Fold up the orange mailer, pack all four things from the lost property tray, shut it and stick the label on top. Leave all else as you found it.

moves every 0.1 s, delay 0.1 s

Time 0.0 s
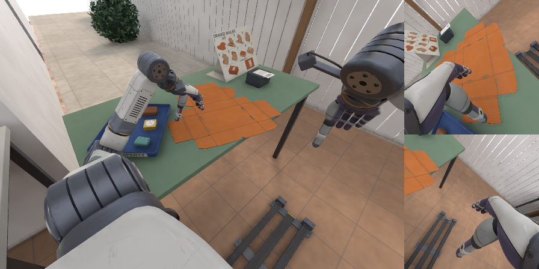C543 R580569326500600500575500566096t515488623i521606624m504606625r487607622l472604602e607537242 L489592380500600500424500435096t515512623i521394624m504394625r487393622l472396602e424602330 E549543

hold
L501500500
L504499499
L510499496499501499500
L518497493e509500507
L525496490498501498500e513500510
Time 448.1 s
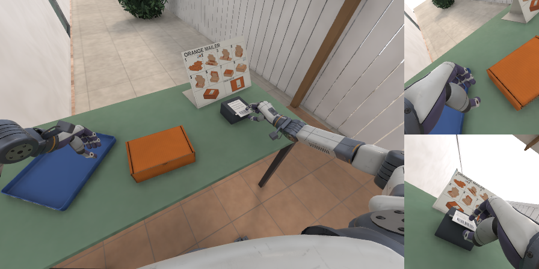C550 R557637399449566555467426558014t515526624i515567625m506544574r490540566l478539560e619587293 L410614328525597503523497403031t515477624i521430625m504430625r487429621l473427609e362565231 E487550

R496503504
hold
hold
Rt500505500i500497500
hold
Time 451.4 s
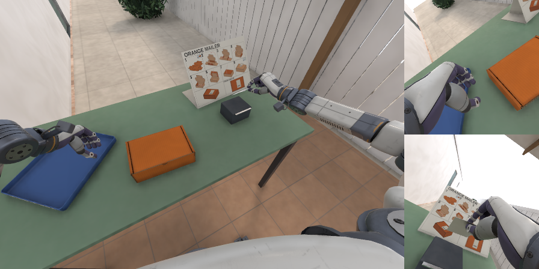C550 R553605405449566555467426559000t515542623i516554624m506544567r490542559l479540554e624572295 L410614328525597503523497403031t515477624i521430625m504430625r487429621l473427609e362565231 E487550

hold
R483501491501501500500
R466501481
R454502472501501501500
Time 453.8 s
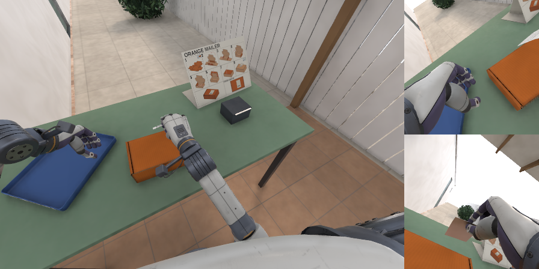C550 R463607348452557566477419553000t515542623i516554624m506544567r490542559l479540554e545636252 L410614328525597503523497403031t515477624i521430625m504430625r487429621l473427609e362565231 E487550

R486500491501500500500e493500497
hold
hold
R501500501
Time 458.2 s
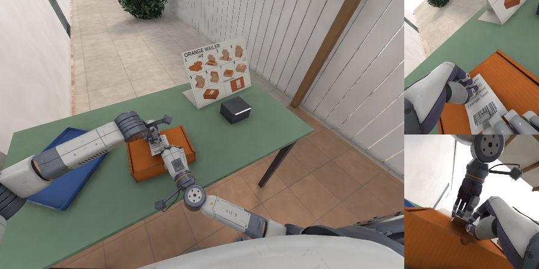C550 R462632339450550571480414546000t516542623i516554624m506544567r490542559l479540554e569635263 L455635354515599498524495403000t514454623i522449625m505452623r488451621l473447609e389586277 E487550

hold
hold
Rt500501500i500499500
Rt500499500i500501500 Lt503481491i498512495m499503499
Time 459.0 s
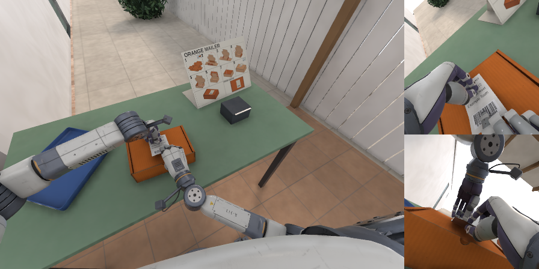C550 R462632339450550571480414546000t516539623i516556625m506544567r490542559l479540554e569635263 L455635354515599498523495403000t514457623i522449625m504452623r488451621l473447609e389586277 E487550

Rt500497500i500502500
Rt500496500i500502500 Lt501486494i499506497m500500501
Lt503475488i498512494m501503498
Lt504471486i498515493m501505498
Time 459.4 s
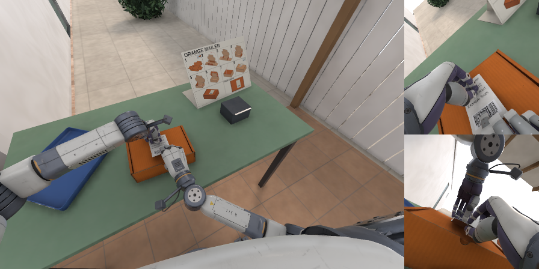C550 R462632339450550571480414546000t516536623i516558624m506544567r490542559l479540554e568635263 L455635354515599498523495403000t514454622i522450625m504452623r488451620l473447609e389586277 E487550

R502500497
R505500490t499500500 L499510498
R508500483 Li503517492
R509500478
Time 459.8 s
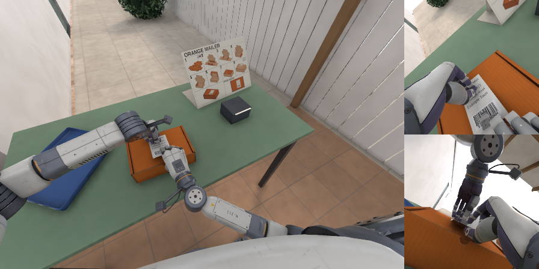C550 R464632337451549571480414546002t515534624i516558625m506544567r490542559l479540554e570635261 L456635354515599498523494403000t512454622i518449625m503452623r488451621l473447609e390586277 E487550

R509500476t500502499 Li502516493m501504498
R509500476 Lt504483491i500510496m500501499
R511498477t501503499 Lt502492496i501505499m499499501
R513495478 Lt501501499i502499501m499496503
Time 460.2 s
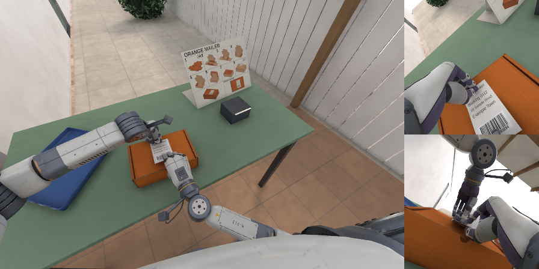C550 R467632329450549571480414546001t514535624i516558625m506544567r490542559l479540554e574634256 L456635354515599498523494403000t513453622i522452624m503453623r488453620l473447609e389586277 E487550

R518490480t502503499 Lt500504500i500496502m499495503
R522486485 Lt501496498i499500500m500497502
R517488493 Lt503483493i499507497m500501500
R508494499 Lt505473486i498513493m501504498
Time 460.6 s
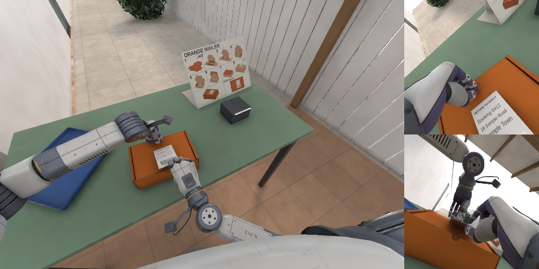C550 R474628323450550571480414546000t516537623i516558625m506544567r490542559l479540554e582632251 L455635354515599498523494403000t513454621i522452625m503452623r488452620l473447609e389586277 E487550

Lt505474487
Li499514493
Rt500499500
R499501502 Lt506480490i503513494m501504499
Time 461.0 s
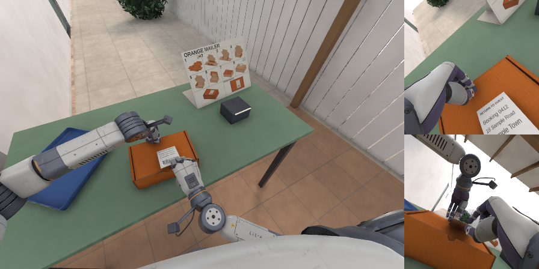C550 R475627323450550571480414546000t516537623i516558625m506544567r490542559l479540554e582632251 L455635354515599498523495403000t512451621i519450625m503451623r488451621l473447609e389586277 E487550

Lt504489495i502507497m501502500
Lt501498499i500501500m500499502
Lt499508502i498496502m500496503
Li499496502
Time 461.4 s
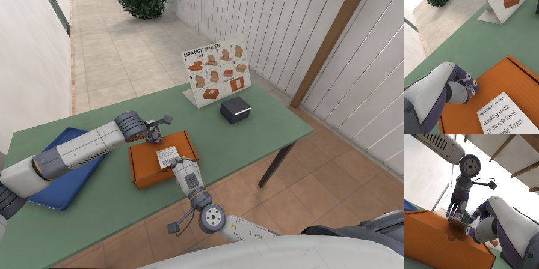C550 R475627323450550571480414546000t516537623i516558625m506544567r490542559l479540554e582632251 L455635354515599498523494403000t514451620i523452625m503452623r488452620l473447609e389586277 E487550

Lt499506501m499496503
Rt499499501 Lt499506501i500496501
Li501496501
Lt498506501
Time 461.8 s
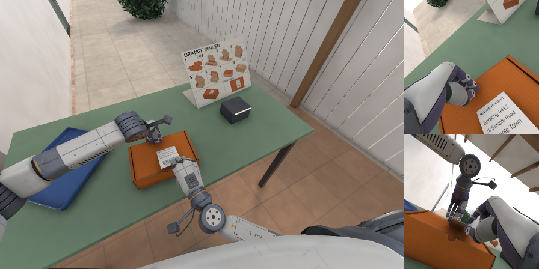C550 R475627323450550571480414546000t515536624i516558625m506544567r490542559l479540554e582632251 L455635354515599498523495403000t514452619i523452625m503452623r488452620l473447609e389586277 E487550

Li502495502
hold
R499501502t500501499 Lt497506501i502494502
R499502503500501500500 Lm499494504
R498503505 Lt497506501i502493502m498494504
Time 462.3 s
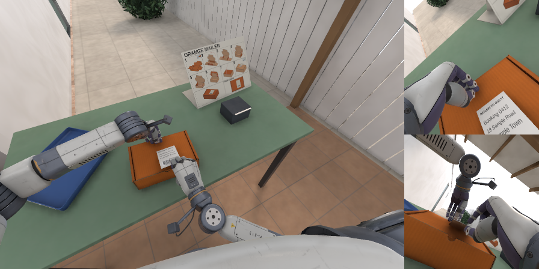C550 R475627323450550571480414546000t515536623i516558625m506544567r490542559l479540554e582632251 L455635354515599498523495403000t514453619i523452625m503453623r488452620l473447609e389586277 E487550

R498503505500502500500
R498502504
Lt497506501
R499501502
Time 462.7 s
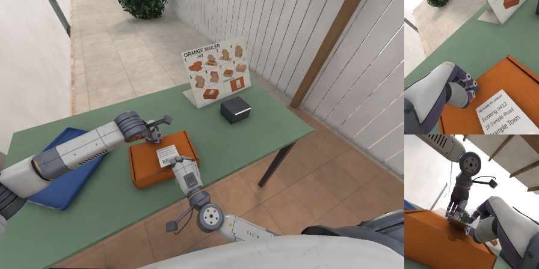C550 R474628324452549572481413546000t515537623i516558625m506544567r490542559l479540554e581633251 L455635354515599498523495403000t514454618i523452624m503453623r488452620l473447609e389586277 E487550

Rt500496501i500499501m500500508r500498507l500499506
hold
Ri500497500
Ri500495500 Lm498493504
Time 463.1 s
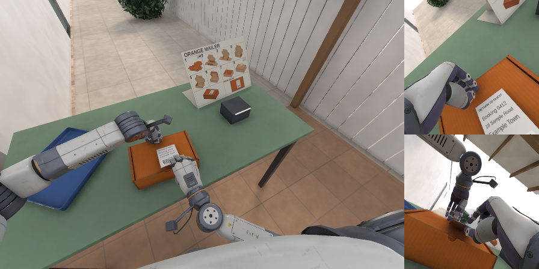C550 R474628324452549572481413546002t515533624i516557625m506544574r490540565l478539559e581633251 L455635354515599498523495403000t514455618i523452624m503453623r488452620l473447609e389586277 E487550

hold
Ri501495500
Rt500503500i500497499m500500499r500501499
Rt500504499i500498498m500500497r500501498l501500498
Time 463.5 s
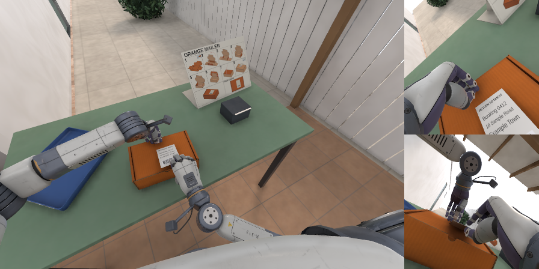C550 R474628324452549572481413546000t515533624i517552626m506544575r490540566l478539559e581633251 L455635354515599498523495403000t514455618i523452624m503453623r488452620l473447609e389586277 E487550

R499500501t500506499i501497498r500500497
R498494504499500500500t500506499i500497499m500500497r500500497l501500497e499500504
R497487507498500499500m500500497r500500497e496501506
R497482509498500499500t500503500i501496499m500500497r500501498l500501498e494501508
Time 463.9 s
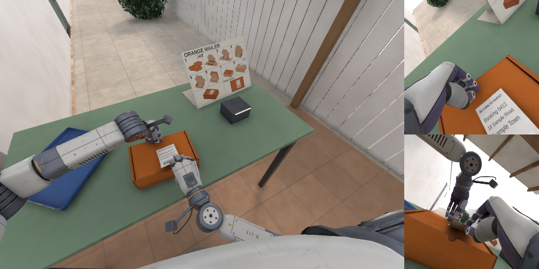C550 R474627325452550572481414547000t515537624i517550625m506544571r490540563l479539557e580633252 L455635354515599498523495403000t514455618i523452624m503453623r488452620l473447609e389586277 E487550

R496482509497500499500e493502509
R495482511497500499500
R495483512497500499500
R496484512497500498500
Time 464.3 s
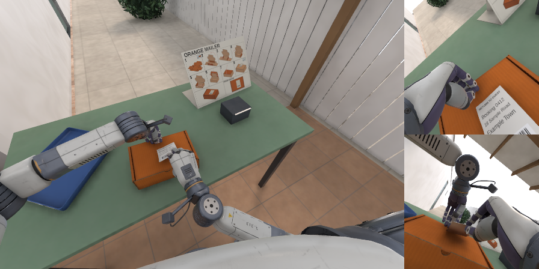C550 R472619328452553570480416550000t515537624i517550625m506544569r490541561l479540555e577634257 L455635354515599498523495403000t514455618i523452624m503453623r488452620l473447609e389586277 E487550

R496483510
R497481508498500499500
R498481506498500499500
R499487503
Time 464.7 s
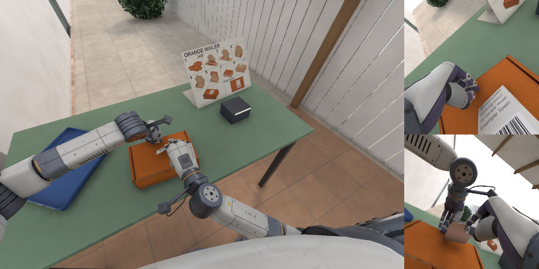C550 R471613331453556569478418552000t515537624i517550625m506544568r490541561l479540555e574634262 L455635354515599498523495403000t514455618i523452624m503453623r488452620l473447609e389586277 E487550

hold
hold
hold
L496499500
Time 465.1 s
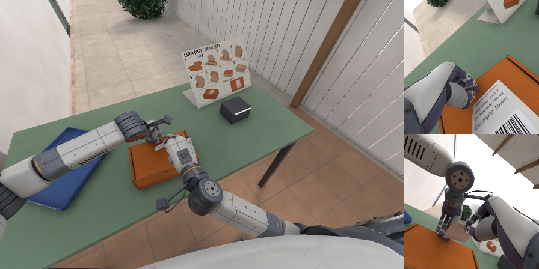C550 R471610331454557568478418553000t515537624i517550625m506544568r490541561l479540555e574634263 L455635354515599498523495403000t514455618i523452624m503453623r488452620l473447609e389586277 E487550

L493488501
L490479502499502500500
L489475499500505500500t500496500i499503500m500499501e488483497
L487479493500511500500t503483495i498511497m501504498
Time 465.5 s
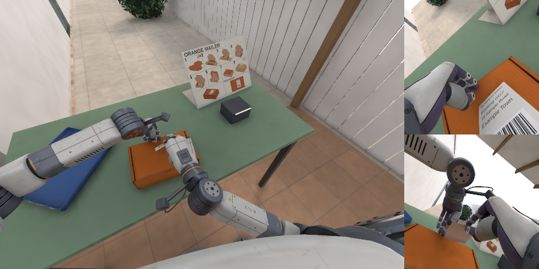C550 R471610331454557568478418553000t515537624i517550625m506544568r490541561l479540555e574634262 L453630354515599496522493403000t511459619i525446627m501447627r487449621l473447609e387582276 E487550

R499500501 L484485488500516500500t501508503i498501500m501500500
R496504507 L482489486500520499500t500511504m501500500
R493508513t501503499r500500499 L481489485500521499500
R492511515 L482489485500521500500t501504502
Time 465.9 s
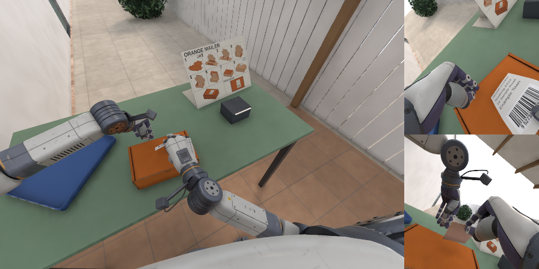C550 R471611333454557568478418553000t515537624i517550625m506544568r490541561l479540555e573634264 L447624349514599494501493400000t512462622i523448626m502448626r487449621l473447609e379577269 E487550

R493513514e495499505 L482489484500521500500i499500500m501501499
R496517507501500501500e499500498 L482490485500521500500i499501500
R499519500502500501500 L484491485500521500500t501499501
R502522494502500501500 L493495488500521500500t501500501
